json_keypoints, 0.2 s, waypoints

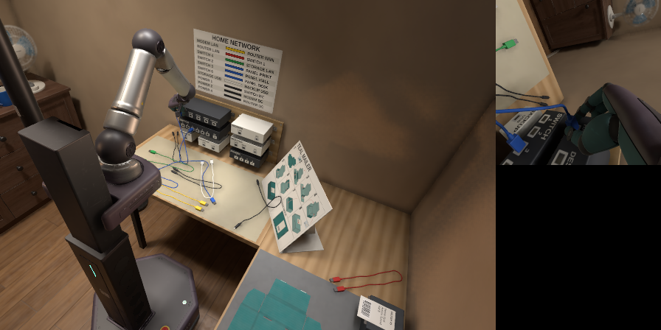R 630 192 225, 57 2 -82, -15 99 -8, 4, tips 21 34 123, 16 61 126, 7 45 62, -10 43 56, -22 42 51. Base. Camera -411 -650 997, 71 29 -64, 45 -89 9
{"arm": {"points": [561.7, 190.0, 323.3, 631.8, 180.4, 225.7, 628.2, 203.8, 223.7], "thumb": [21.3, 34.3, 123.3], "index": [16.4, 60.6, 125.6], "middle": [6.8, 45.5, 62.4], "ring": [-9.8, 43.2, 55.6], "little": [-21.8, 41.8, 51.3]}, "base": [0.0, 0.0, 0.000]}

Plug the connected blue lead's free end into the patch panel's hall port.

{"arm": {"points": [562.0, 190.1, 322.8, 632.9, 177.6, 225.7, 628.5, 206.7, 223.2], "thumb": [21.3, 29.3, 123.3], "index": [16.4, 64.6, 125.6], "middle": [6.8, 45.5, 62.3], "ring": [-9.9, 43.4, 55.3], "little": [-21.5, 41.8, 51.3]}, "base": [0.2, 0.0, 0.000]}
